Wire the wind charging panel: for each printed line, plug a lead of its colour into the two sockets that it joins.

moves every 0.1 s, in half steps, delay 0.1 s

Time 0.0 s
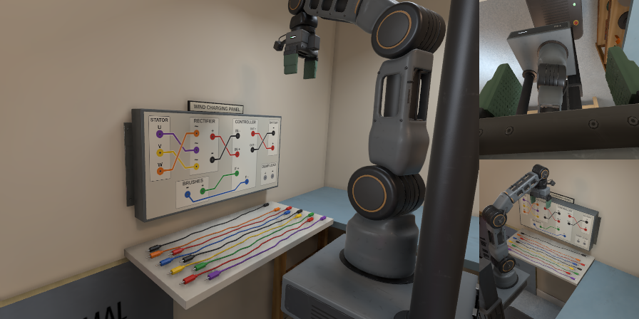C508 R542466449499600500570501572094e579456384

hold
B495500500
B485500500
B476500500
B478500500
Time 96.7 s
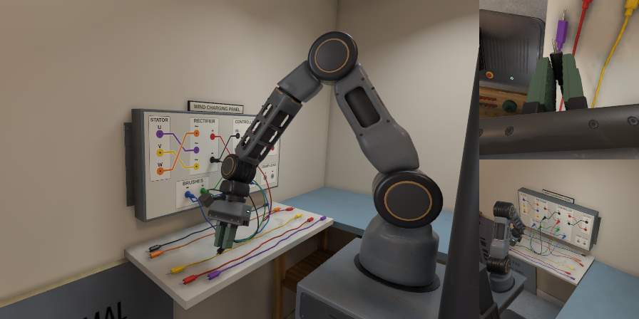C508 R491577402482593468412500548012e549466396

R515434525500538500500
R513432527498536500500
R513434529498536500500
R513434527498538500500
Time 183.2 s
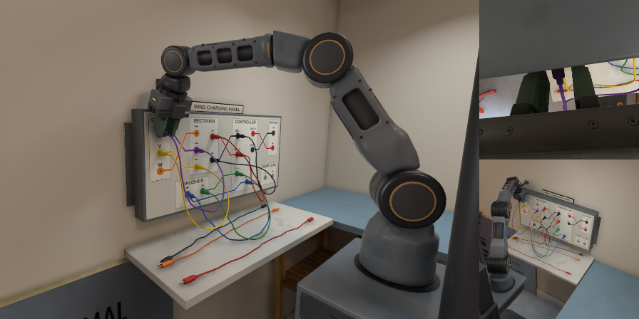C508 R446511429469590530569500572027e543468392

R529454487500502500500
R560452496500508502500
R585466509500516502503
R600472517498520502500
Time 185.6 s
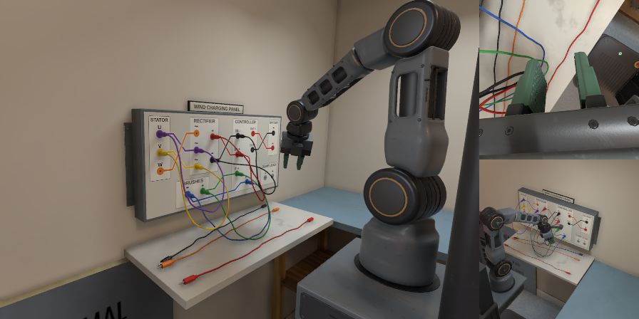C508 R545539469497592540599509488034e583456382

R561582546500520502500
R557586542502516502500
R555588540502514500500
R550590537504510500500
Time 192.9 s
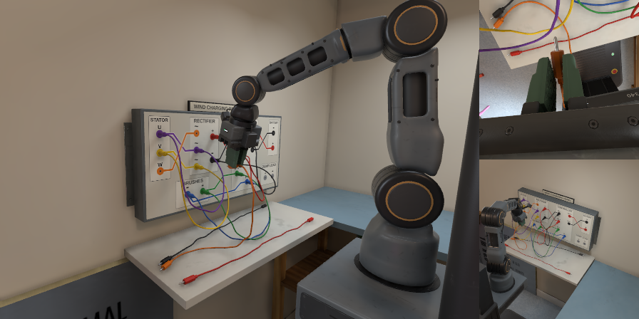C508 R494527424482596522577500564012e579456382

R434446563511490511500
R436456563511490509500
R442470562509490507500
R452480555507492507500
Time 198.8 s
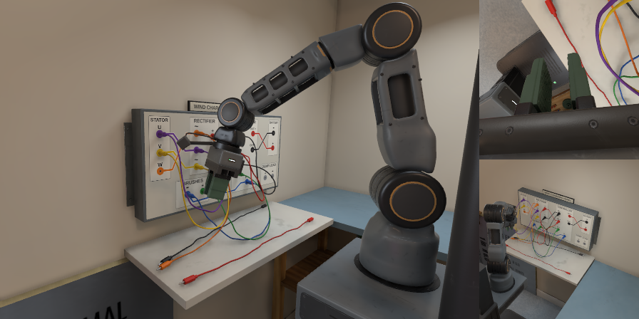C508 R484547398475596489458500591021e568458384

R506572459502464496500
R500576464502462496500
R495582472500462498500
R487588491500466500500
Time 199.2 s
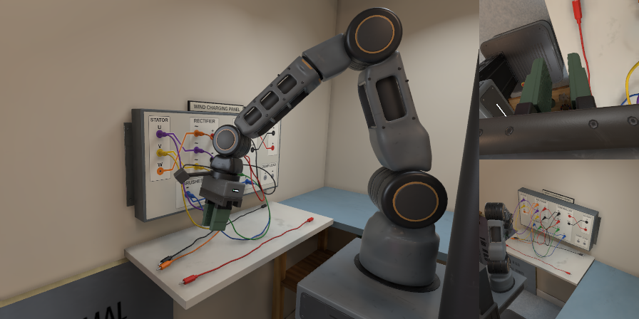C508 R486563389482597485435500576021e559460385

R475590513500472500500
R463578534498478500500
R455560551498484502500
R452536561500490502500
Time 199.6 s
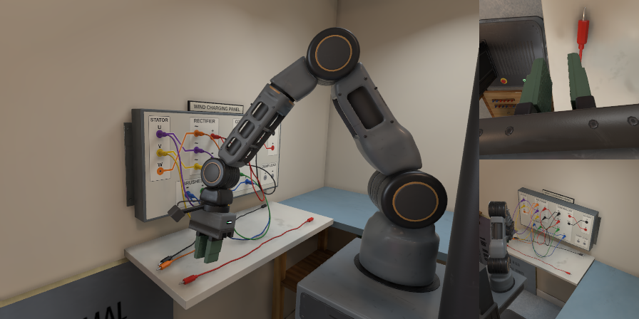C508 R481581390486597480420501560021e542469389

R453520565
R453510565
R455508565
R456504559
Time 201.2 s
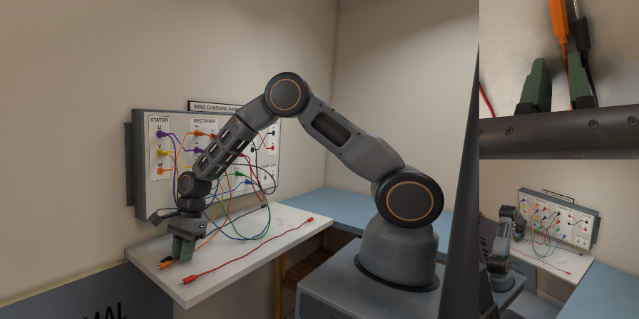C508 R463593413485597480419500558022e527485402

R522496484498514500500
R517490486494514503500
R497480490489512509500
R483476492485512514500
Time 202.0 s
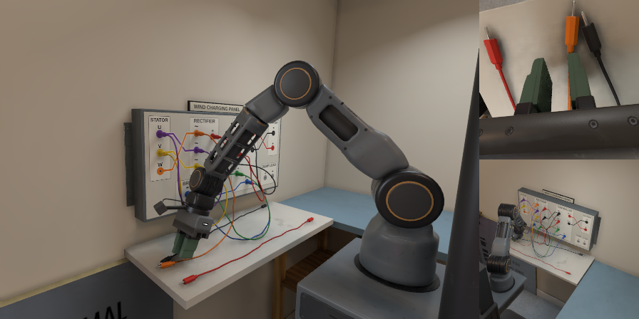C508 R463587408471591472431500572021e532480401

hold
R500500502500500500500
hold
hold
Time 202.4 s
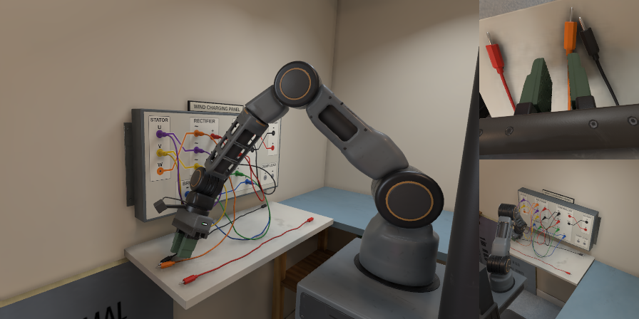C508 R463587408469591471431500573021e532480401

hold
R496504502500506500497
R492510505500514500500
R491512507500518500500
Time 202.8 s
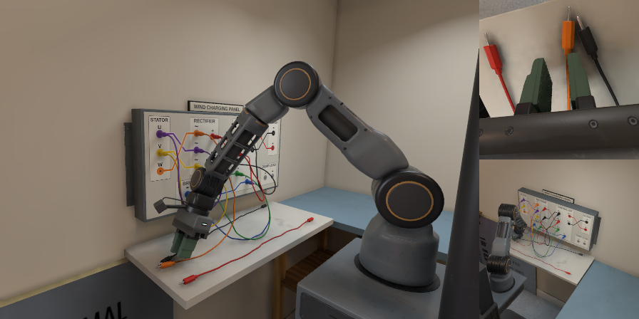C508 R462588408469591472434500575021e532480401

R491514507500518500500
R492516505500514500500
R496518502500508500497
R498512502
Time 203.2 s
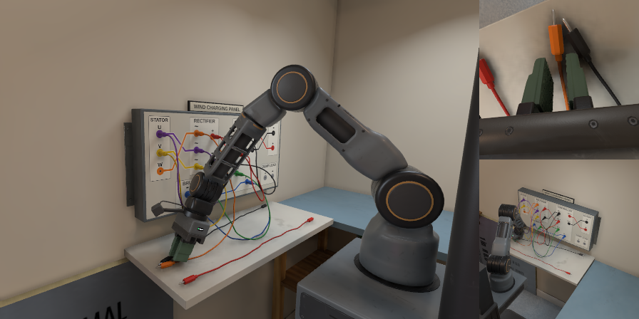C508 R461591409466591476443500582015e530482402

hold
hold
R502500500500500500485
hold
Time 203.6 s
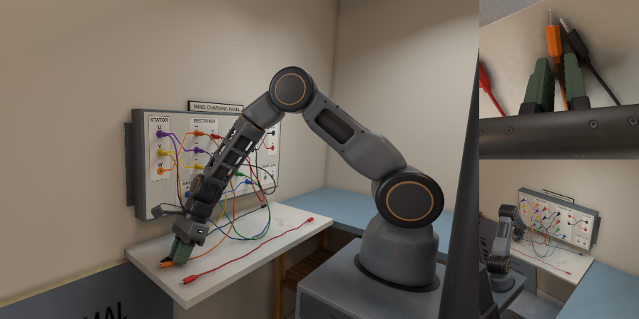C508 R460592409466591476443500582011e529482402

R500500500
hold
hold
hold
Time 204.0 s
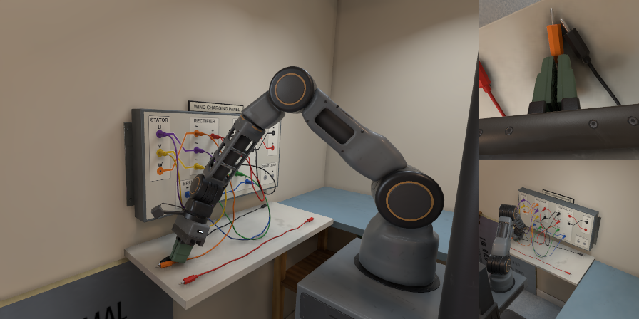C508 R460592409466591476443500582003e529482402

hold
R512496499500492500500
R522492498500484500500
R524496497500480500500
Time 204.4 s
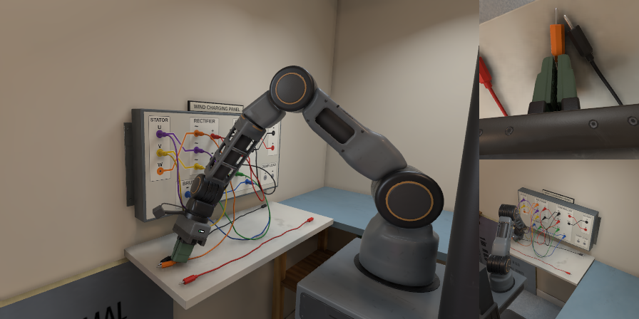C508 R462592409467591475440500580003e530482402

R518504496500478500517
R510508497
R502504500500494500500
R500500500
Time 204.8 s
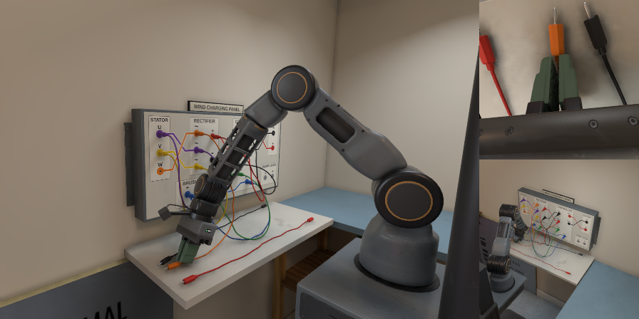C508 R465592409469591471431500572010e531482403

hold
hold
R500498500
R498490498
R498482496
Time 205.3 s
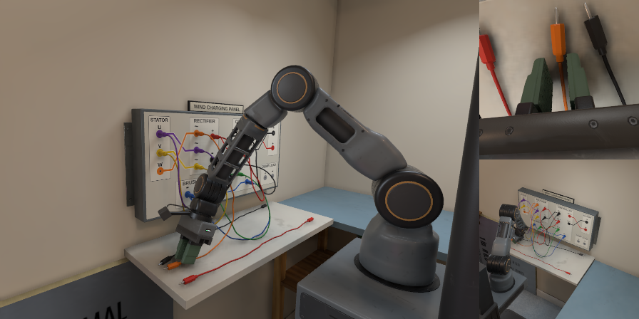C508 R465592409470591471430500572020e531482403

R493478493
R491480491
R493486495
hold
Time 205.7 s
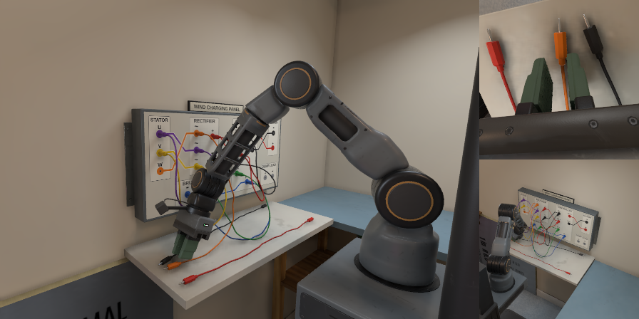C508 R464588407470591471430500572020e532480401

R500500500
hold
R500500500500502500500
R494504497500508500500
R485508494500512500500
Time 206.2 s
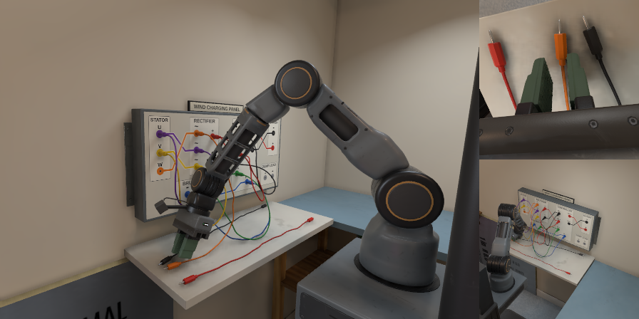C508 R463587407469591471431500573020e532479401

R483514494500512500500
R487518493500512500500
R491522495
R496520498
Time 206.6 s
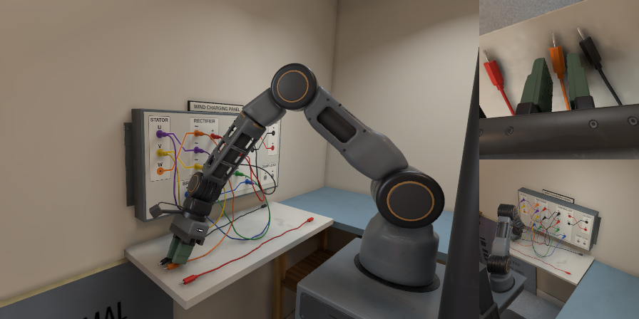C508 R460591405467591474438500579020e530481400

R498512502
hold
hold
R500504500500500500480
hold
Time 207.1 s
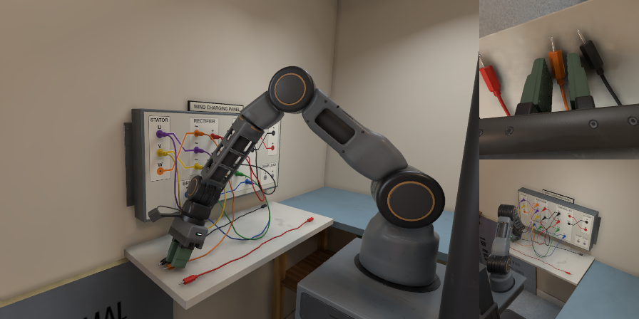C508 R460592405467591474438500579020e529483400

hold
hold
hold
hold
hold
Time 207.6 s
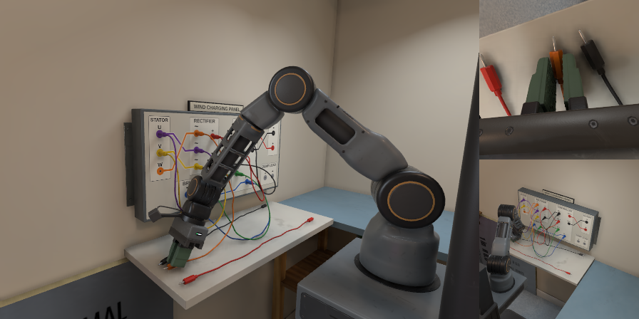C508 R460592405467591474438500579012e529483400

hold
R508478501500502500500
R522452496502504500500
R549452473504508496500
R573468446505514493500
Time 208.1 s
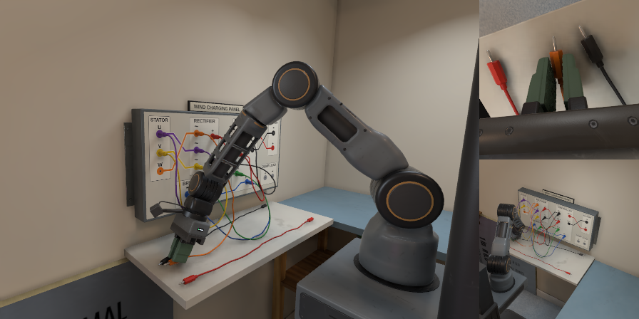C508 R462588405467591475439500580012e532479399

R575472434509520491500
R567464434511524491500
R543464449512520495500
R518466466512516497500
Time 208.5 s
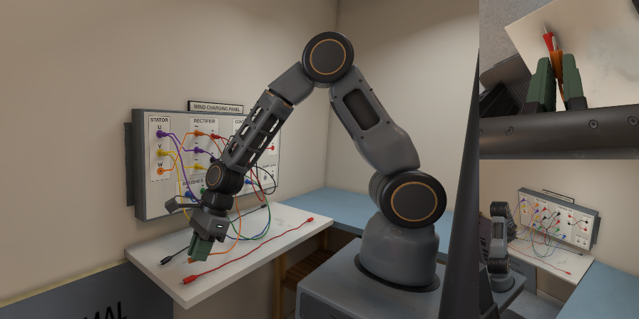C508 R477580393469594485451498587012e545467389

R507468475510516495500
R504466477510518497500
R501456476514522497500
R495446476520528498500
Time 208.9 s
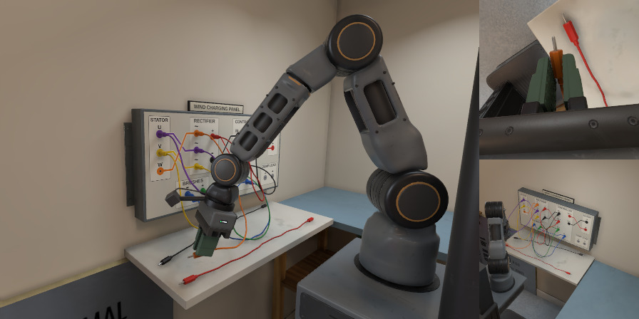C508 R480573386470595496462491592012e552463383

R490444483522532502500
R489448491521534504500
R490454497521534504500
R488456501521532506500
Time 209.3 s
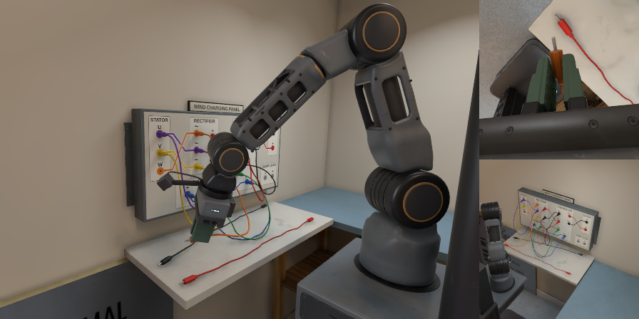C508 R479562382471594517482478596012e558460378

R488458503521532506500
R490460505521532504500
R491462507523532504500
R489464507522530502500
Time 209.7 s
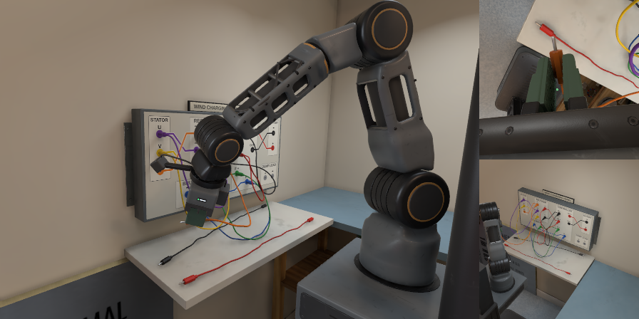C508 R477553383475589537505463593012e558460376

R489464507522530502500
R491466509522530500500
R493468511522530498500
R491470513522530498500
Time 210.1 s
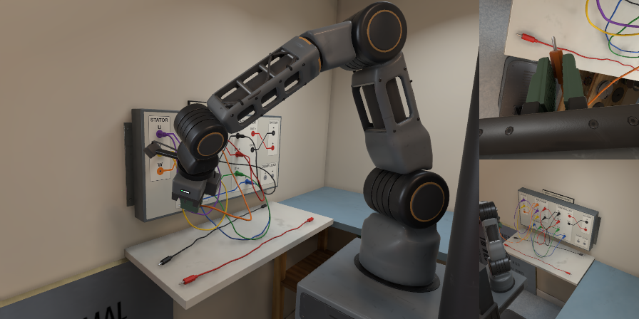C508 R475545384484581556526448582012e554462373

R491474513524530497500
R490478515524530495500
R480480524523528493500
R466482540521526492500
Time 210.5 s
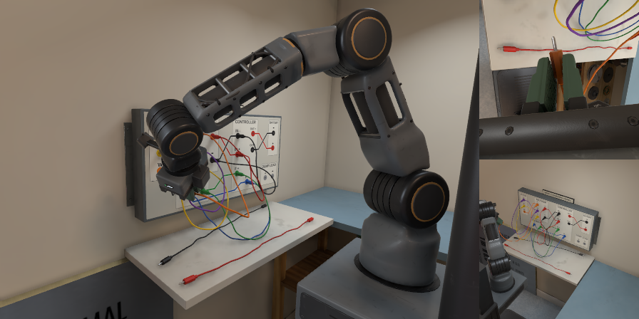C508 R473539387500571571541435564012e546466371

R448486558515520492500
R433492572510514495500
R424496577
R426500578
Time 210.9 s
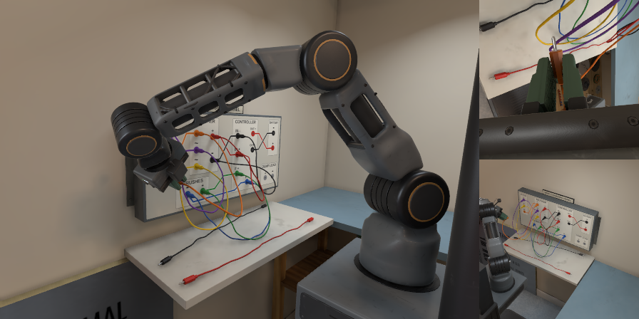C508 R462536398516561577546426549012e533476372

R444506582
R469514584
R502520572
R526522556
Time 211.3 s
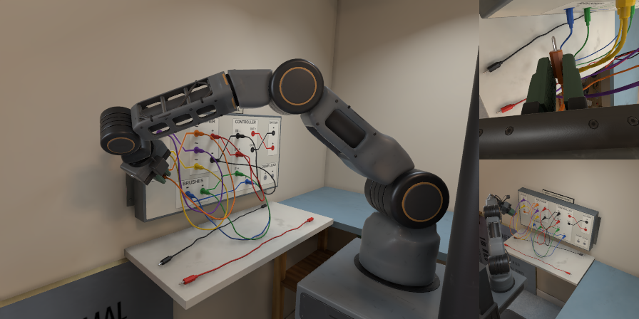C508 R450538415516561578546426549012e523484379

R525514531
hold
hold
hold
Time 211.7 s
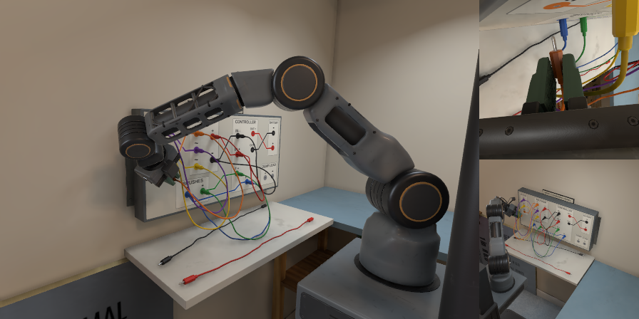C508 R454541423516561578546426549012e526482382

hold
hold
hold
hold
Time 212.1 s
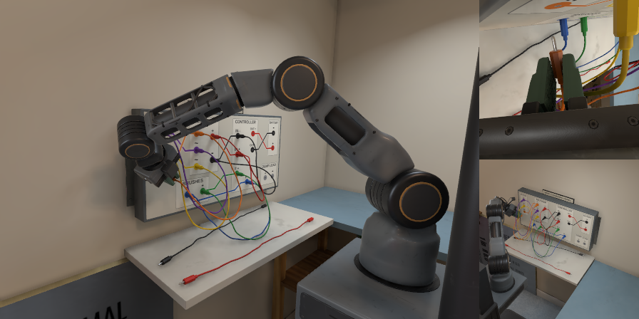C508 R453541423516561578546426549012e526482382

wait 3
R492490505502500500500
R485482510
R485484514500502500500
R489490513
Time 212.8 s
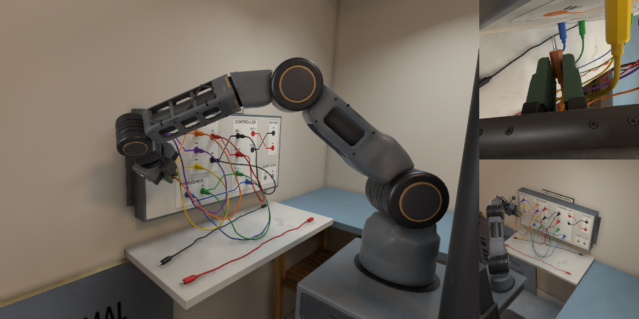C508 R452539424516560578546426548012e525483383

R491494511
R491496509
R489500511
R487502513
